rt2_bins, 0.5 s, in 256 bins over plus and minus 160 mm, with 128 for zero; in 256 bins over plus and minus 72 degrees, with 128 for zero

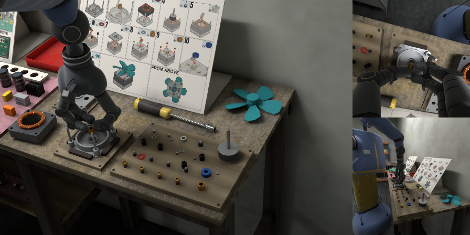R 614 15 38, -1 0 -100, -92 38 1, 5, tips 0 -16 159, 15 14 161, -15 9 159. Camera 787 -917 766, 2 79 -62, 99 -9 -7

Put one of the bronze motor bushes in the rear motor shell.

0 128 128 121 128 128 128 255 128 128 128 128 128 128 128 128 128
